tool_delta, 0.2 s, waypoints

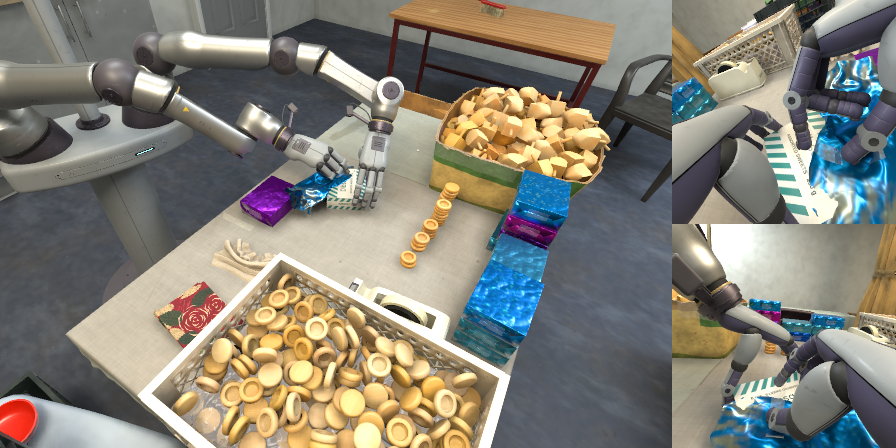R 30 591 798, 61 78 16, 62 -34 -70, 9, tips 16 29 137, 24 72 138, 6 36 99, -11 31 88. L 90 628 780, -17 99 -4, 6 5 100, 106, tips 17 19 131, 29 -124 132, 6 -121 134, -18 -118 133. Camera 657, 3 70 71, 100 -4 0

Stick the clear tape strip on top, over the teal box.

R496498505500500500509t498492500i500503500m500500500r500500500 L500500500499500500500t499494502i505511504m495505501r500500500
